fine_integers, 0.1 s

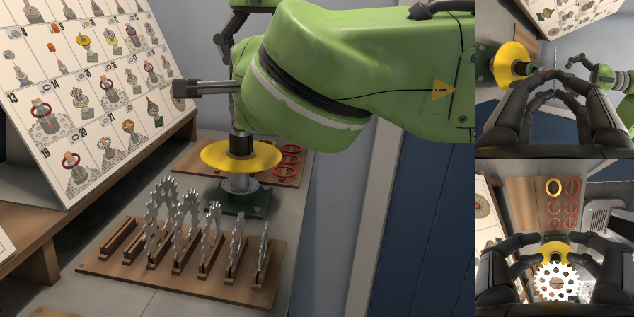R 515 -183 176, 0 0 -100, -100 1 0, 37, tips 18 -26 130, 18 26 131, -18 26 131, -18 -26 131. L 496 -26 184, 36 -89 -27, 10 -25 96, 0, tips 18 6 145, 18 -5 146, -18 -6 146, -18 6 146. Base. Camera 397 434 300, 22 -89 -41, -97 -24 2
51490,-18256,17633,22141,-22253,-19,3680,1833,-2643,13044,1842,2637,13118,-1842,2598,13087,-1842,-2580,13078,49619,-2626,18371,18196,3566,2653,0,1844,619,14535,1842,-548,14574,-1842,-562,14564,-1842,603,14579,0,0,0

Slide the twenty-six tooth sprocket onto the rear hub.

51495,-18057,15966,22146,-22259,-10,3677,1832,-2647,13036,1842,2646,13110,-1842,2585,13092,-1842,-2568,13082,49805,-2529,17805,18220,3412,2523,0,1845,-1276,13438,1842,2389,12633,-1842,2366,12632,-1842,-2409,12647,0,-16,-5
